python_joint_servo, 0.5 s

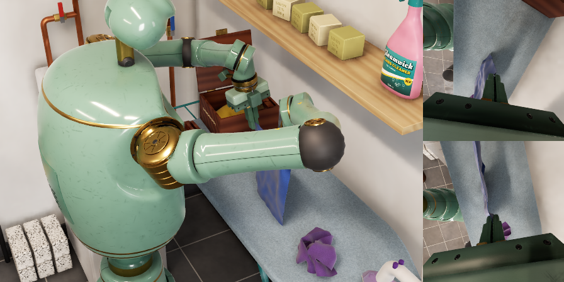R joints 123 45 -124 124 -99 57 -34, 407 -134 1083, 14 31 -94, 99 1 15, 2. L joints 74 24 -66 118 119 -134 -131, 403 56 1085, 17 -9 -98, 98 10 17, 2. Torso joints 401. Base. Camera -268 -1173 2016, 33 75 -58, 91 -41 -1
right.servo_j([2.138, 0.786, -2.163, 2.170, -1.720, 0.997, -0.594])
right.gripper.move(0.002)
left.servo_j([1.283, 0.415, -1.154, 2.055, 2.073, -2.339, -2.280])
left.gripper.move(0.002)
torso.move(0.401)
base.move(0.000, 0.000, 0.000)

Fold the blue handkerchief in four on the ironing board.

right.servo_j([2.227, 0.854, -2.101, 2.317, -1.552, 1.149, -0.606])
right.gripper.move(0.000)
left.servo_j([1.426, 0.432, -1.196, 2.169, 2.390, -2.298, -2.157])
left.gripper.move(0.000)
torso.move(0.402)
